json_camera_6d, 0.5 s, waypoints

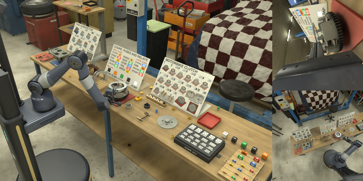R -154 -4 1821, 25 -46 85, -2 88 48, 2. Base. Camera 1099, 0 -84 -55
{"arm": {"position": [-0.154, -0.004, 1.821], "rotation": [0.969, 0.137, -0.206, -0.021, 0.876, 0.482], "gripper": 0.002}, "base": [0.000, 0.000, 0.000]}

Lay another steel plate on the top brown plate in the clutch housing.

{"arm": {"position": [-0.154, 0.001, 1.823], "rotation": [0.968, 0.143, -0.206, -0.025, 0.872, 0.488], "gripper": 0.000}, "base": [0.000, 0.000, 0.000]}
